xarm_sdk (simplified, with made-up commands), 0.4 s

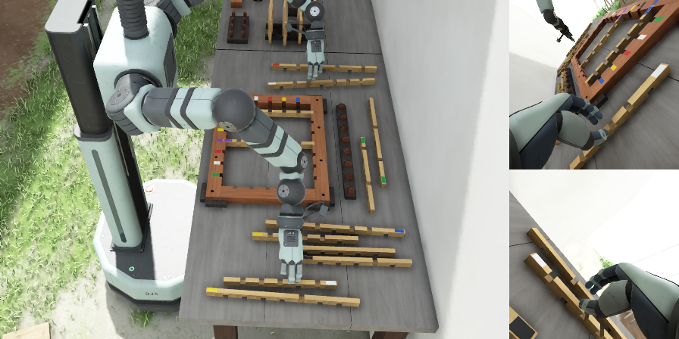R 475 -502 52, 0 -28 -96, 1 -96 28, 17, tips 12 24 105, 20 54 106, 5 54 105, -9 34 55. L 544 266 51, 1 1 -100, -12 99 1, 17, tips 12 -25 104, 20 -54 105, 6 -54 105, -8 -34 55. Base. Camera 397 -1126 1160, -2 65 -76, 100 4 1
right.set_servo_cartesian([475.2, -502.3, 52.4, 163.8, 0.3, 0.4])
right.set_gripper_position(181)
right.move_thumb(12.0, 24.4, 104.9)
right.move_index(20.2, 54.1, 105.6)
right.move_middle(5.3, 54.1, 105.2)
right.move_ring(-8.6, 33.9, 55.3)
left.set_servo_cartesian([543.8, 265.7, 51.2, 179.4, 0.4, -173.3])
left.set_gripper_position(178)
left.move_thumb(12.3, -24.9, 104.0)
left.move_index(19.8, -54.3, 104.8)
left.move_middle(5.6, -54.5, 104.9)
left.move_ring(-8.5, -33.8, 55.4)
base.move(0.0, 0.0, 0.0)

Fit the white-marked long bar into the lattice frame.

right.set_servo_cartesian([475.3, -502.3, 52.4, 163.8, 0.2, 0.4])
right.set_gripper_position(180)
right.move_thumb(12.2, 24.4, 104.9)
right.move_middle(5.2, 53.7, 105.2)
right.move_ring(-8.6, 33.8, 54.9)
left.set_servo_cartesian([557.5, 264.7, 32.7, 180.4, 0.2, -173.8])
left.set_gripper_position(179)
left.move_thumb(12.4, -24.7, 104.1)
left.move_index(19.7, -53.6, 104.7)
left.move_ring(-8.5, -33.9, 54.8)
base.move(-0.1, 0.0, 0.0)
